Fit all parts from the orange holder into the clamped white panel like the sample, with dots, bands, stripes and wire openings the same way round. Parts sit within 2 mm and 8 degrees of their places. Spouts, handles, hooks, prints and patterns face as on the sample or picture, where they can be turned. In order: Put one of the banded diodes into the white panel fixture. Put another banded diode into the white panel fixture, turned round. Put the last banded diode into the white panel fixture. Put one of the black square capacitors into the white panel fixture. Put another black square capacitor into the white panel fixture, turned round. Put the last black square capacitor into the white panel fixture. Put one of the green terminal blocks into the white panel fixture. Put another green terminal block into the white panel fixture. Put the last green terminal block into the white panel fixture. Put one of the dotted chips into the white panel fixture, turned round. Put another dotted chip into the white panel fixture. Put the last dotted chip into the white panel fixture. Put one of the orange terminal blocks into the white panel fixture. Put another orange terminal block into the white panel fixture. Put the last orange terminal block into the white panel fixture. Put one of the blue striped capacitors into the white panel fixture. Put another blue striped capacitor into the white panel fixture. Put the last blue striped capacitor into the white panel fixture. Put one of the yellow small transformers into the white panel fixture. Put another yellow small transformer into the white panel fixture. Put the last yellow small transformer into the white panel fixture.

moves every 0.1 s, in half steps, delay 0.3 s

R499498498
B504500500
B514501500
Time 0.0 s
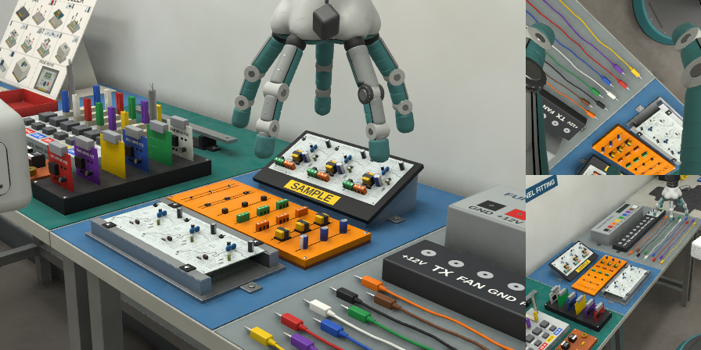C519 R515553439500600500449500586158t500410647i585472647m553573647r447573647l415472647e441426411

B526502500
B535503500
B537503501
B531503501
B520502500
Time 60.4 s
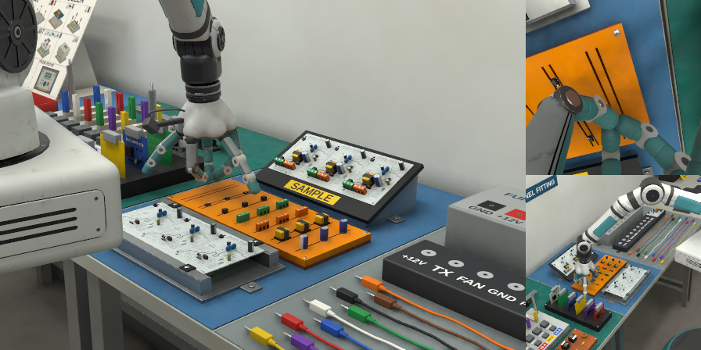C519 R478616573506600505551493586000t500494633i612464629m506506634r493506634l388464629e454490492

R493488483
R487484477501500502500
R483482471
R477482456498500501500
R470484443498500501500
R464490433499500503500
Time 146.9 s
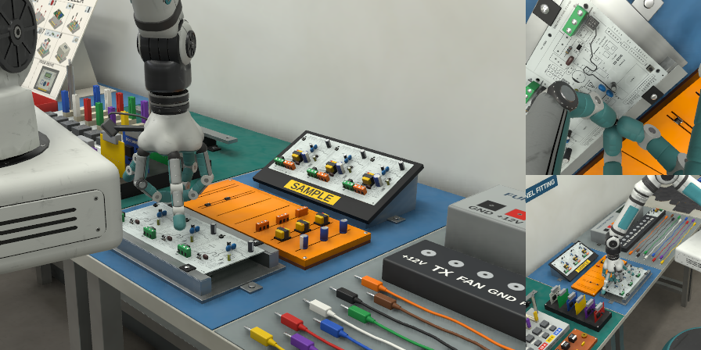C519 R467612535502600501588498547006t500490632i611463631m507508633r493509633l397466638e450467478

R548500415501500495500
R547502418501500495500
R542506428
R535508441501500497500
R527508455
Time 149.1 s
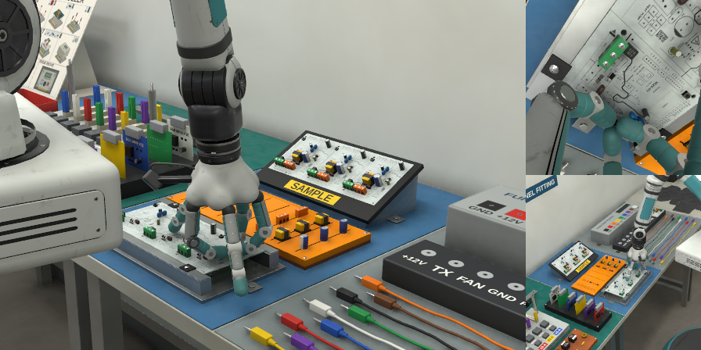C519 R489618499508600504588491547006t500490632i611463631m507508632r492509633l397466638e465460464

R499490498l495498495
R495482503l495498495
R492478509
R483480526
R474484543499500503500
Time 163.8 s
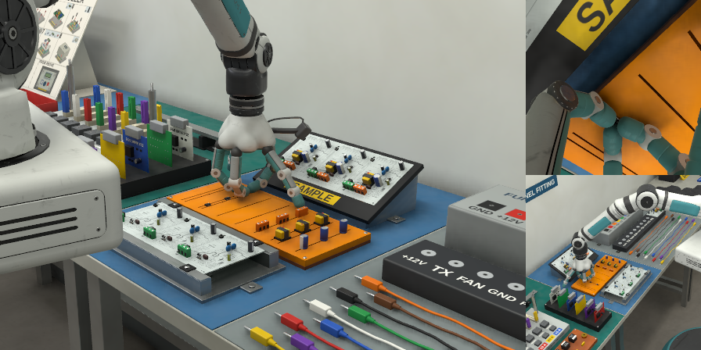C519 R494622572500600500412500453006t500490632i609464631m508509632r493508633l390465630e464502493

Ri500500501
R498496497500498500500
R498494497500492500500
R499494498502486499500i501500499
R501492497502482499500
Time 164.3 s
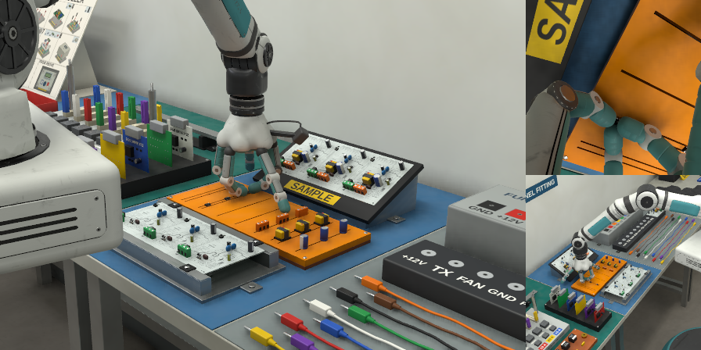C519 R494622572500600500404500473006t500490632i611464631m508509632r494509633l390465630e464501493

R501492497500488500500
R499490498
R499482498
R498472497
R496460493500510500500
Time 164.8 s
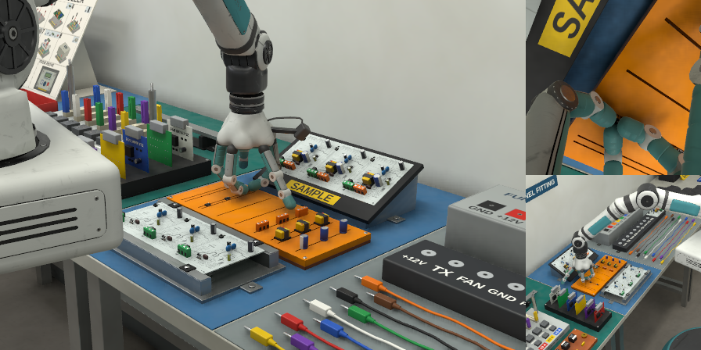C519 R494621572500600500407500463006t500490632i609465633m507509632r493509633l390465630e464500492

R491456492500522500500
R483470487500542500500
R476488479500560500500
R473496476500572500500
R469496474500576500500
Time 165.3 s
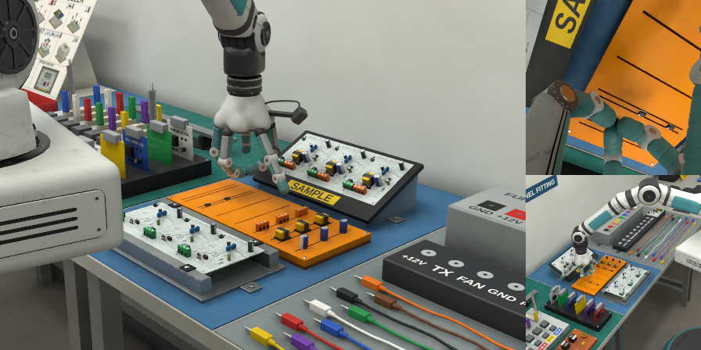C519 R493613571500600500403500474006t500490632i609465633m507509632r493509633l390465630e463494491

R469498474500576500500
R469498474500578500500
R471498473501578502500
R472496475501578502500
R469498474500578500500
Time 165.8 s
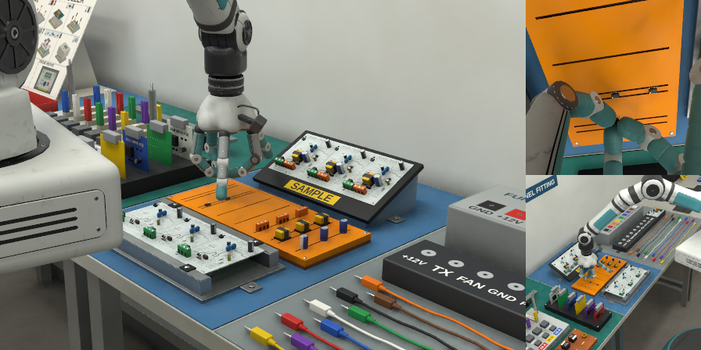C519 R485612565500600500409500542006t500490632i609465633m507509632r493509633l390465630e460487488

R469498474500576500500
R470496476500576500500
R472498475498578501500
R471498473498578501500
R469498474500578500500
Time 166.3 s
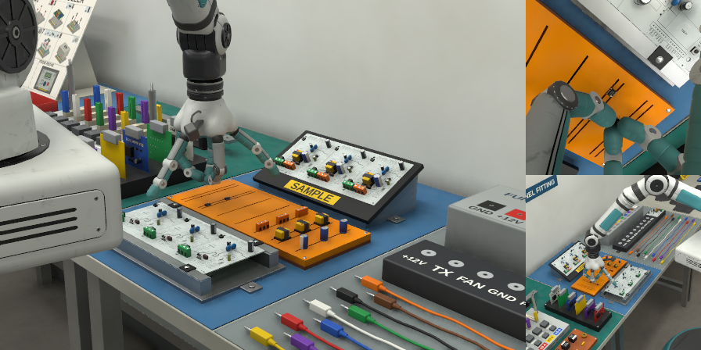C519 R476612558500600501468500595006t500490632i609465633m507509632r493509633l390465630e455479486

R469498474500578500500
R470496476501576502500
R470498476501576502500
R472498475500576500500
R475498477500568500500
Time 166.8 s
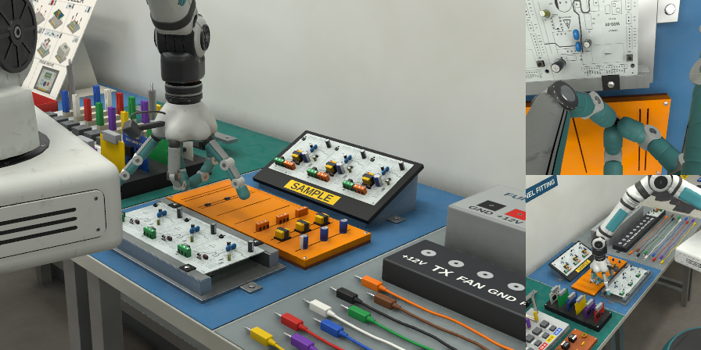C519 R469612552500600500534500594006t500490632i609465633m507509632r493509633l390465630e452475484

R477498481500556500500
R482498485500542500500
R489498488500530500500
R493498492500516500500
R498496497500506500500
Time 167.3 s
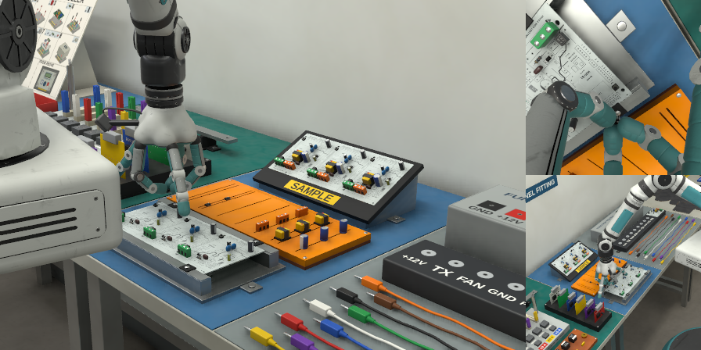C519 R461612546500600500584500554006t500490632i609465633m507509632r493509633l390465630e448471482

hold
R501498497
hold
R502498492
R507498484
R510498478
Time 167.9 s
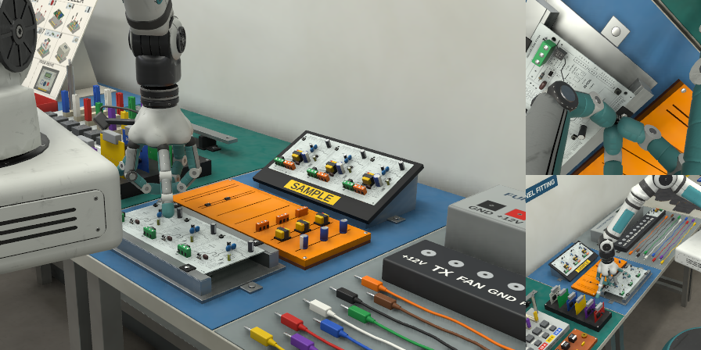C519 R461612545500600500588500547006t500490632i609465633m507509632r493509633l390465630e448471481

R515498473502502499500
R522496462
R529498446500502500500
R538498434501504497500
R544498424501504497500
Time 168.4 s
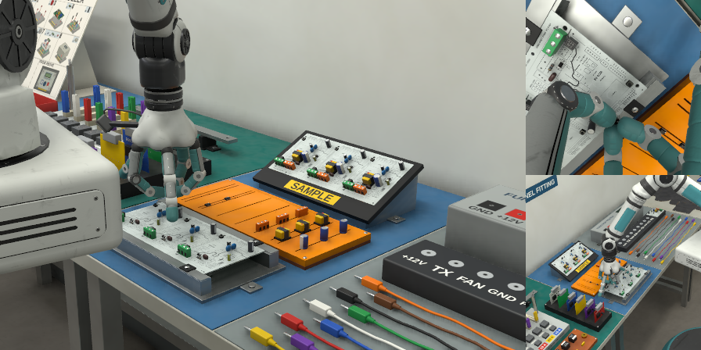C519 R464612540501600501589499546006t500490632i609465633m507509632r493509633l390465630e450468479

R547498418501504497500
R550498414501504497500
R551500416501504497500
R548502419501504497500i503499497
R542506428501504497500
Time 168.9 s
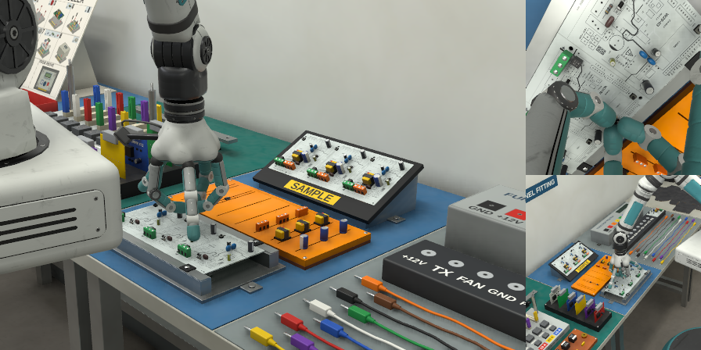C519 R474612523502600501590498544006t500490632i609465633m507509632r493509633l390465630e455462472

R534508439501504497500
R525510456
R519510468499502498500
R510508478
R505508488
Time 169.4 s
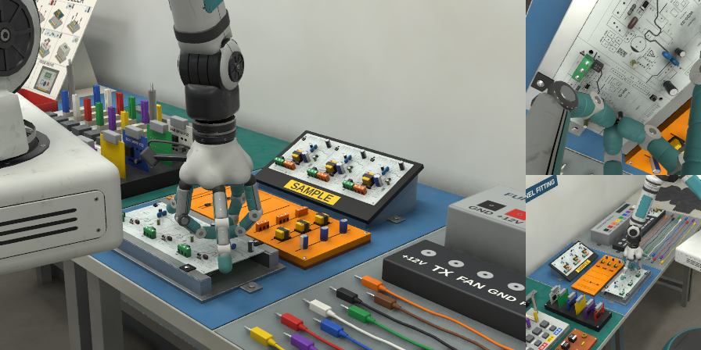C519 R486614503504600503592495540006t500490632i609465632m507509632r493509633l390465630e463459464

R501508495
R501506497
hold
R499500498
hold
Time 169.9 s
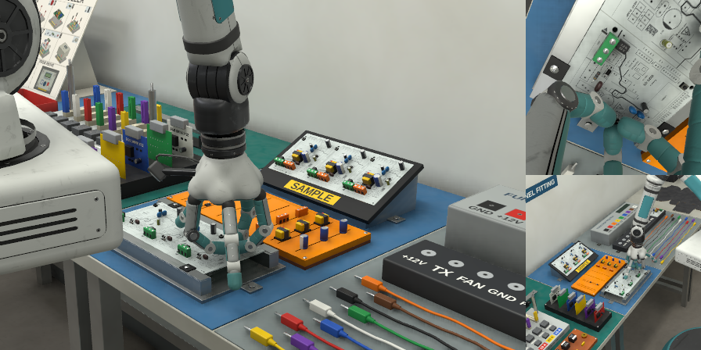C519 R489617498504600502592495539006t500490632i609465632m507509632r493509633l390465630e466460464

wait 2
R499498498
R497498499
R499498498
hold
R501500495
hold
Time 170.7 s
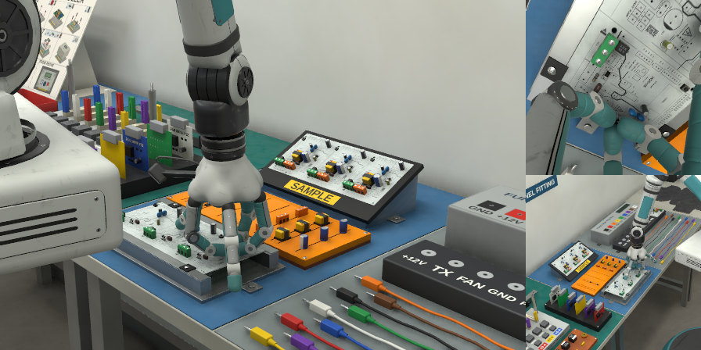C519 R489617499505600502592495539006t500490632i609465632m507509632r493509633l390465630e466460464

hold
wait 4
R498498497
hold
hold
R502498499
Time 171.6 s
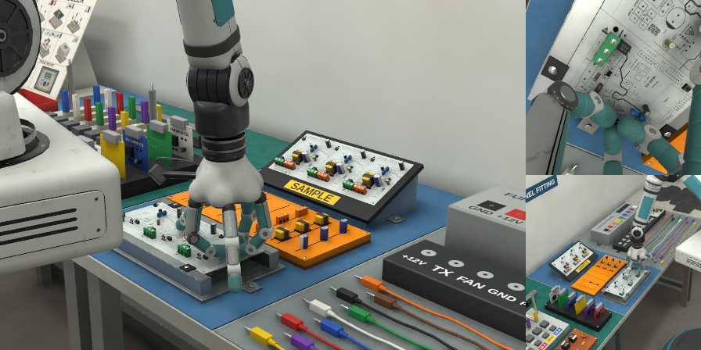C519 R489617498505600502592495539006t500490632i609465632m507509632r493509633l390465630e466460464

hold
hold
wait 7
R499502498
R499504498
hold
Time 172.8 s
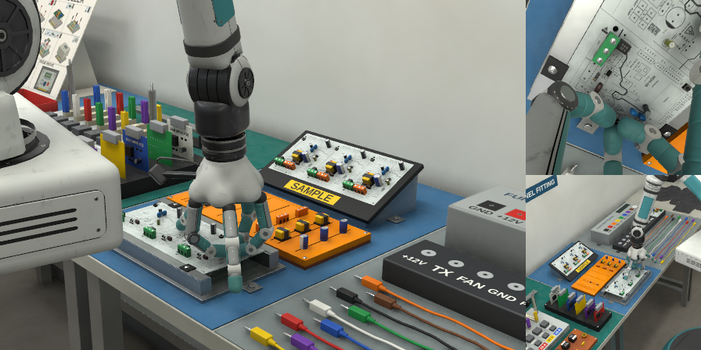C519 R489617498505600502592495539006t500490632i609465632m507509632r493509633l390465630e466460464

hold
R500500496
hold
Ri502499498l499499499
R499498498t500501500i501500499m499500500r501500500l499500500
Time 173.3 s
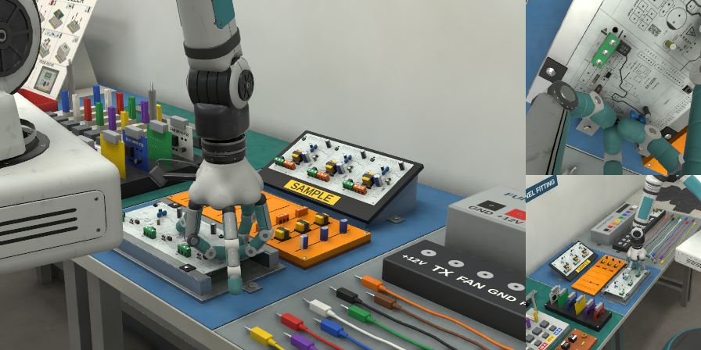C519 R489618498505600502592495539006t500490632i609465632m507509632r493509633l390465630e466461465

Rt500499500i501500500m500501500r500501500l500501500
Rm501501500r499501500l501500500
Rt500498500i501500499
Rt500498500i500499500m501501500r499502500
Rt500496500m502503500r498503500
